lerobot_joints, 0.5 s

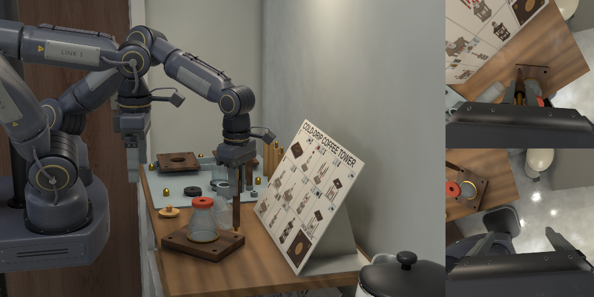R joints -2 -22 -10 119 -24 80 7, 241 -336 293, 0 0 -100, -20 -98 0, 110. L joints -38 62 4 62 -20 70 4, 492 -138 154, 0 0 -100, -70 -71 0, 18. Torso joints 505. Base. Camera 171 -1631 712, 18 94 -28, 98 -19 -1
{"right_j1.pos": -1.5, "right_j2.pos": -22.1, "right_j3.pos": -10.0, "right_j4.pos": 119.4, "right_j5.pos": -23.9, "right_j6.pos": 80.4, "right_j7.pos": 7.4, "right_grip.pos": 100, "left_j1.pos": -37.5, "left_j2.pos": 62.4, "left_j3.pos": 3.6, "left_j4.pos": 62.0, "left_j5.pos": -19.5, "left_j6.pos": 69.9, "left_j7.pos": 4.2, "left_grip.pos": 16, "t1.pos": 505.0, "forward.pos": 0.0, "left.pos": 0.0, "turn_left.pos": 0.0}

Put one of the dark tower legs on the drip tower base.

{"right_j1.pos": -1.5, "right_j2.pos": -22.1, "right_j3.pos": -10.1, "right_j4.pos": 119.4, "right_j5.pos": -23.9, "right_j6.pos": 80.4, "right_j7.pos": 7.4, "right_grip.pos": 100, "left_j1.pos": -37.3, "left_j2.pos": 62.8, "left_j3.pos": 3.5, "left_j4.pos": 62.5, "left_j5.pos": -19.6, "left_j6.pos": 69.0, "left_j7.pos": 4.2, "left_grip.pos": 8, "t1.pos": 505.0, "forward.pos": 0.0, "left.pos": 0.0, "turn_left.pos": 0.0}
